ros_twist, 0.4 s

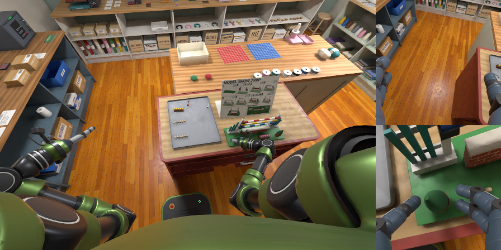R 461 -415 54, 59 0 -81, -16 -98 -12, 48, tips 0 -33 145, 12 32 146, -12 31 146. L 420 400 458, 81 14 -58, 17 -98 0, 126, tips 0 75 145, 12 -74 147, -12 -74 147. Base. Camera 99 -11 954, 51 -8 -86, -16 -99 0

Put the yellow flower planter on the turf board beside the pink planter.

right_twist: {linear: {x: 0.001, y: 0.004, z: 0.153}, angular: {x: 0.00, y: 0.00, z: 0.00}}
right_gripper: {position: 0.058}
right_thumb: {thumb_x: 0.000, thumb_y: -0.022, thumb_z: 0.000}
right_index: {index_x: 0.000, index_y: 0.022, index_z: 0.000}
right_middle: {middle_x: 0.000, middle_y: 0.023, middle_z: 0.000}
left_twist: {linear: {x: 0.000, y: 0.000, z: 0.000}, angular: {x: 0.00, y: 0.00, z: 0.00}}
left_gripper: {position: 0.126}
left_thumb: {thumb_x: 0.000, thumb_y: 0.000, thumb_z: 0.000}
left_index: {index_x: 0.000, index_y: 0.000, index_z: 0.000}
left_middle: {middle_x: 0.000, middle_y: 0.000, middle_z: 0.000}
cmd_vel: {linear: {x: 0.000, y: 0.000}, angular: {z: 0.000}}
